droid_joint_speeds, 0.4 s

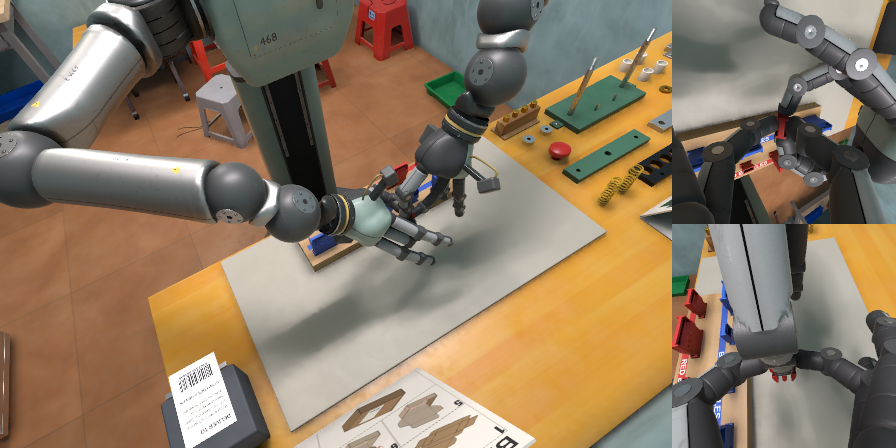R joints 85 47 -93 106 -36 19 160, 541 -5 133, 4 81 -59, 100 -7 -2, 17, tips 0 -20 129, 23 77 145, 0 14 130, -23 78 145. L joints 118 28 -124 104 -31 25 -95, 540 -3 147, 1 -53 -85, -1 -85 53, 3, tips 0 9 146, 23 -102 130, 0 -11 148, -23 -102 129. Torso joints 660. Base. Camera 841 -244 646, -56 20 -80, 48 87 -12

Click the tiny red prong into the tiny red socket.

[0.02, 0.05, 0.02, 0.02, -0.03, 0.04, 0.00, 0.84, 0.000, -0.013, 0.003, 0.000, 0.000, 0.000, 0.000, 0.019, 0.009, 0.000, 0.000, 0.000, 0.00, 0.02, -0.01, 0.01, 0.00, 0.00, -0.01, 1.00, 0.000, -0.058, -0.044, 0.000, 0.027, 0.022, 0.000, 0.091, -0.077, 0.000, 0.019, 0.016, 0.000, 0.000, 0.000, 0.000]
